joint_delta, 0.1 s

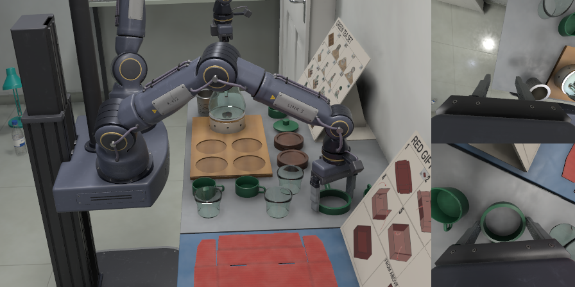R joints 6 52 -13 60 -10 64 56, 605 -344 16, 0 0 -100, -91 -42 0, 99. L joints 12 8 -10 100 -19 66 -10, 382 398 152, 0 0 -100, 8 -100 0, 55. Torso joints 442. Base. Camera 265 -1587 871, 3 88 -48, 100 -6 -3

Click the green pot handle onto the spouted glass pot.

R500499500501500500500484 B500500500
